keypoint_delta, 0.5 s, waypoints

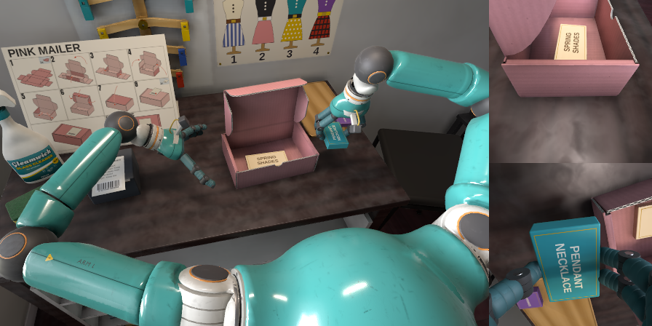R 248 542 587, -5 97 22, -100 -4 -4, 50, tips 0 -34 145, 12 32 146, -12 34 146. L -84 592 543, 79 58 17, 22 -1 -98, 126, tips 0 101 127, 12 -101 129, -12 -101 130. Base. Camera 662, 1 75 66, 100 -1 0

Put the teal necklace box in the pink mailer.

R378501475487499498516501498t500510498i500492499m500491498 L499500500t500500500i500500500m500500500 B500500500
